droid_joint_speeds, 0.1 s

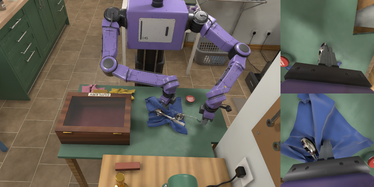R joints 60 7 94 86 -86 -107 61, 416 73 13, 0 0 -100, -78 62 0, 0. L joints 66 51 101 90 -75 -98 -38, 534 267 47, 0 -1 -100, 96 -29 1, 4. Torso joints 833. Base. Camera 1150 -117 931, -68 3 -73, 0 100 4

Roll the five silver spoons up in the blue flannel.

[0.00, 0.00, 0.00, 0.00, 0.00, 0.00, 0.00, 1.00, 0.01, 0.01, 0.00, -0.02, 0.01, 0.01, -0.03, 0.96, 0.000, 0.000, 0.000, 0.00]
